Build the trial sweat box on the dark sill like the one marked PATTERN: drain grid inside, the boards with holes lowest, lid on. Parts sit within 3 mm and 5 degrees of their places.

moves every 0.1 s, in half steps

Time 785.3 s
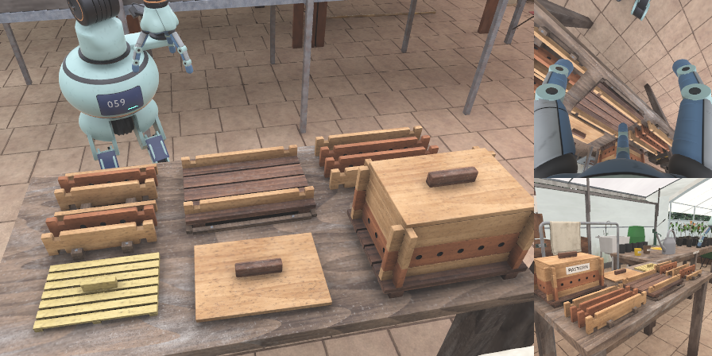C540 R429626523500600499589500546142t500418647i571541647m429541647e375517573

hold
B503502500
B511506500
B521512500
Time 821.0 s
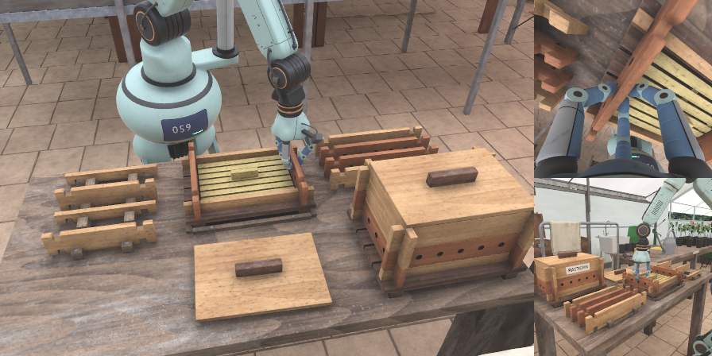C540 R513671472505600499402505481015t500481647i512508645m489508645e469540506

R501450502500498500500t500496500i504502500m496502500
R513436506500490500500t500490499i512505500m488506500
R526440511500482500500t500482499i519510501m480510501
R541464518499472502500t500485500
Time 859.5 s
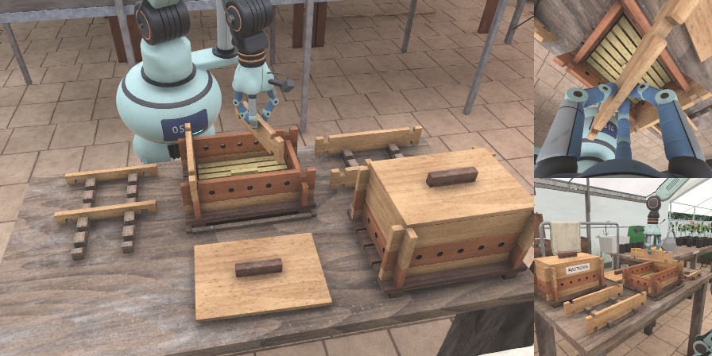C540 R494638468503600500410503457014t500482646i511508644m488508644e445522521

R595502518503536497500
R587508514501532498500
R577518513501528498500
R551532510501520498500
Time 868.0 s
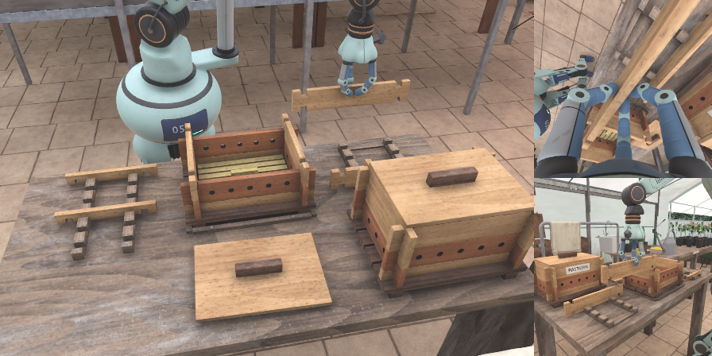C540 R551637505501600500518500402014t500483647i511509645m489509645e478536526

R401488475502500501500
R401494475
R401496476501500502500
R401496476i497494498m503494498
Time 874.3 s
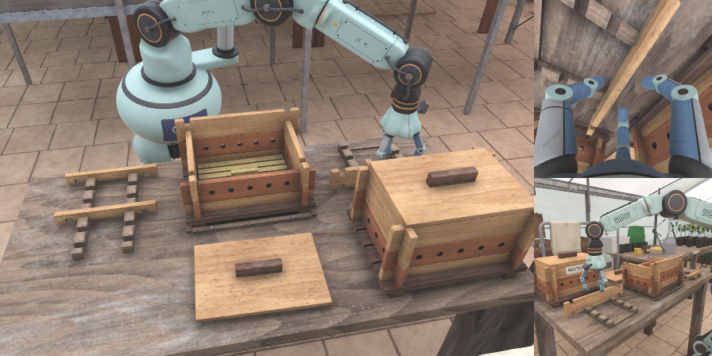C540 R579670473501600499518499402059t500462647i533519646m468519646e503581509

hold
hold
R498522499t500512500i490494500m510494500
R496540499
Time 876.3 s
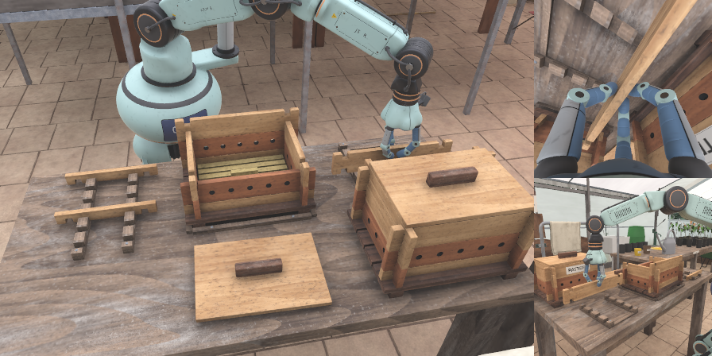C540 R578662473501600499518499402015t500483647i512508645m488508645e502576509

R477404494
R460408487t500510496i500494499m500494499
R439422479502500501500
R424444475
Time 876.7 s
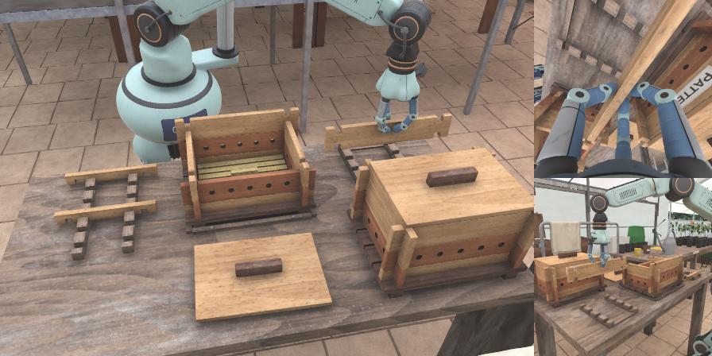C540 R570642470501600499518499402015t500483647i512508645m488508645e493561510

R413464470501500502500
R407478468501500502500
R405488469
R403492469502500501500
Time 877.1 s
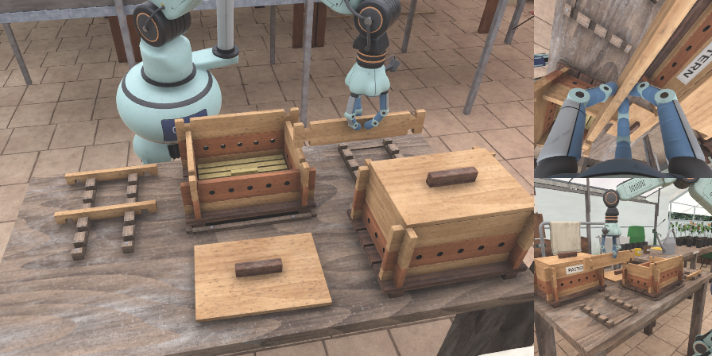C540 R550637463501600500518500402015t500483647i512508645m488508645e480547508

R403496469504500501500
R403496467
R403494467
R405494469501500502500
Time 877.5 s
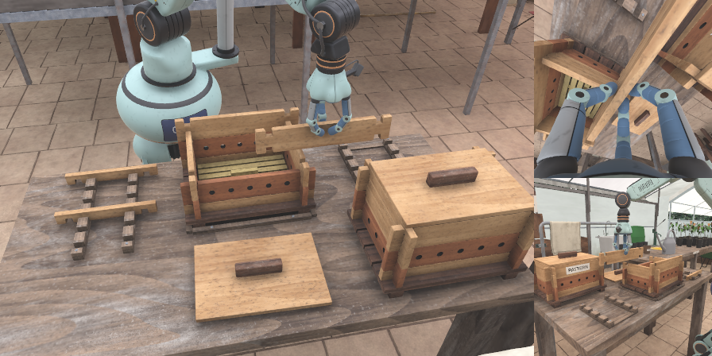C540 R528636456501600502519501402015t500483647i512508645m488508645e467538507

R405496469
R401496466
R403494467502500501500
R407494470
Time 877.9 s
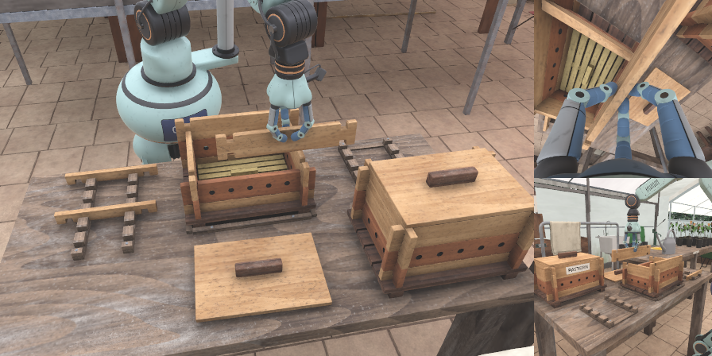C540 R506635449501600503519503402015t500483647i512508645m488508645e457533507

R409496470501500502500
R419498471
R443512480
R466522488
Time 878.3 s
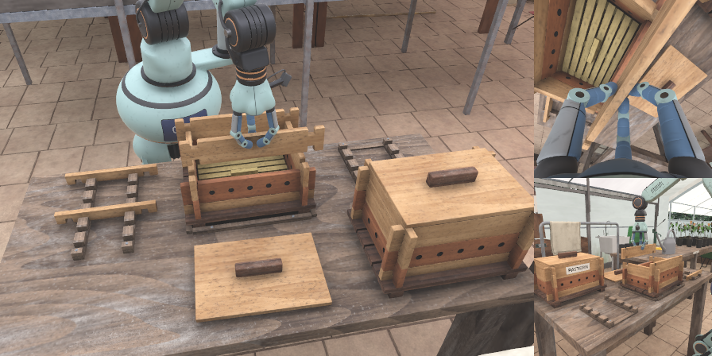C540 R489636443500600504519503402015t500483647i512508645m488508645e450531506

R485518496
hold
hold
hold
hold
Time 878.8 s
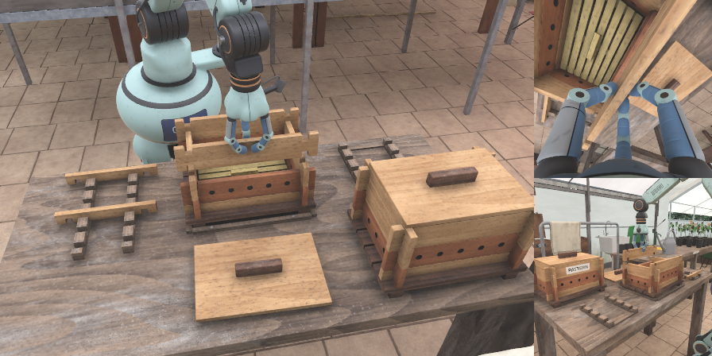C540 R487638443499600503519503402015t500483647i512508645m488508645e450531505

hold
hold
R498508501504502499500
R498518501506502500500
R500526500
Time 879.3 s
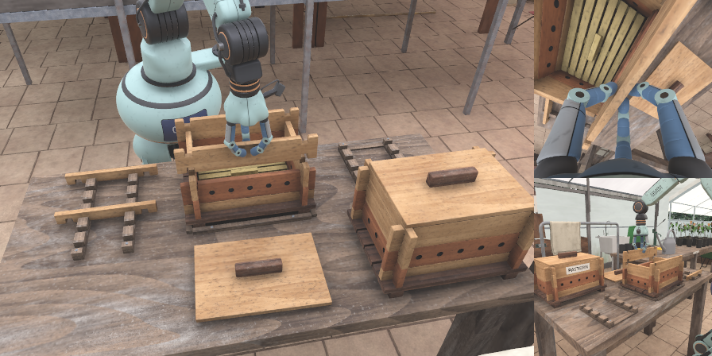C540 R487641443499600506518506402015t500483647i512508645m488508645e450532504

R500530500
R499532502
R499528502
R500522500
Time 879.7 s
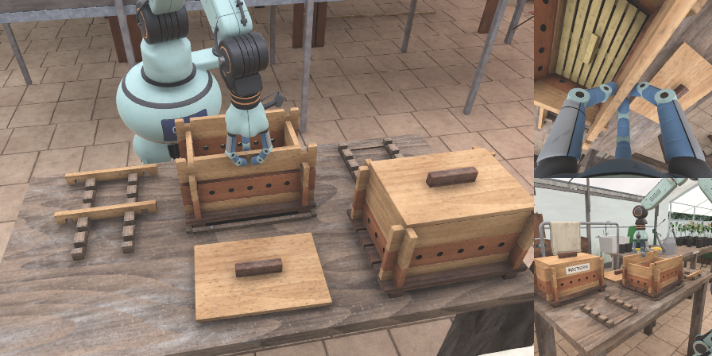C540 R487647443500600506518506402015t500483647i512508645m488508645e452534501

R500516500
hold
hold
hold
R500500500
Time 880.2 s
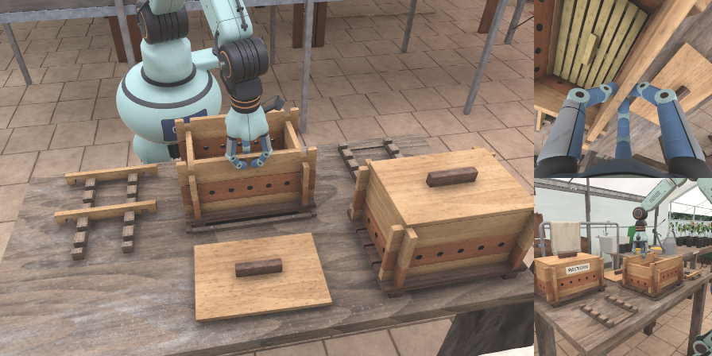C540 R487649443500600506518506402015t500483647i512508645m488508645e452535500

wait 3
R500498500t500505498i500497500m500497500
R500492500t500501500i499500500m501500500
R500472500t500498500i502501500m498501500
R496452501t500496500i504502500m496502500
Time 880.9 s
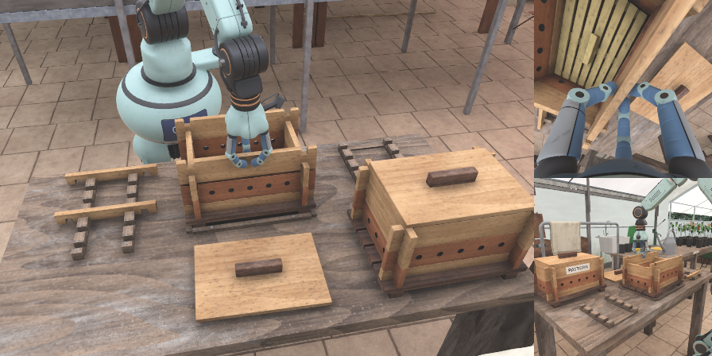C540 R487647443500600506518506402017t500481648i512509646m488509646e452534501

R473440501t500489499i511505500m489505500
R449442498t500480499i519510501m481510501
R422468495500500500500t500484499
R404496494498500499500t500491499
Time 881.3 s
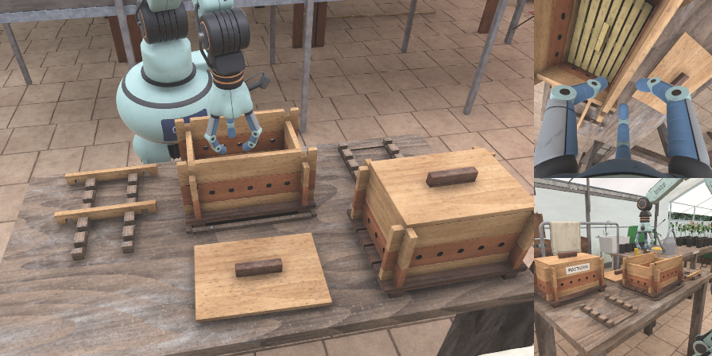C540 R476636443500600506518506402052t500464647i528517647m472517646e445529507

R393510495t500498500m495502500
R393514497498500501500
R395514496
R393514495498500501500
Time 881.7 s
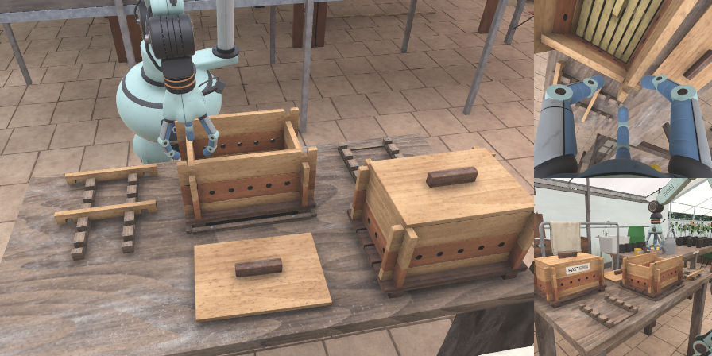C540 R453638442500600504518504402060t500462647i533519647m467519646e437526509

R396514494498500501500
R398514494498500501500
R398514494495500503500
R395514496
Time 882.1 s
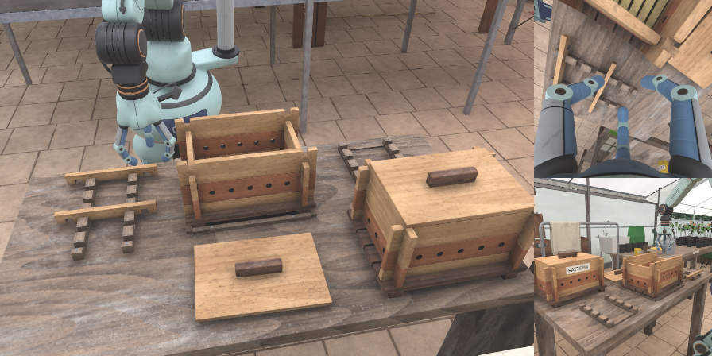C540 R432641441500600502518502402060t500462647i533519647m467519646e430526508

R395514496498500501500
R398518494498500501500
R406534495
R418554496498500501500
